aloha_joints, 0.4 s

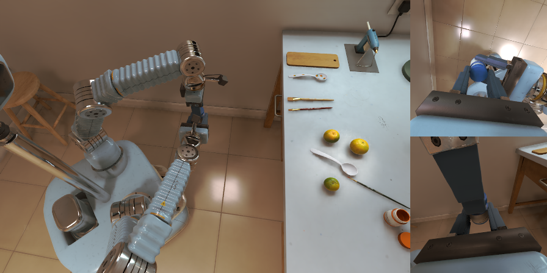R joints -69 -20 -50 137 -115 -6 -105, 450 -82 16, 66 67 -34, 72 -70 1, 40. L joints -71 46 -56 58 19 100 162, 451 -82 63, 0 0 -100, -68 -73 0, 39. Torso joints 215. Camera 218 -514 704, 25 44 -86, 81 -59 -6
[-1.231, 0.804, -0.972, 1.004, 0.324, 1.748, 2.820, 0.42, -1.200, -0.345, -0.868, 2.399, -2.000, -0.107, -1.827, 0.43, 0.215]

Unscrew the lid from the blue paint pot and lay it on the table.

[-1.228, 0.805, -0.973, 0.991, 0.323, 1.758, 2.828, 0.32, -1.197, -0.344, -0.865, 2.399, -2.000, -0.109, -1.824, 0.32, 0.215]
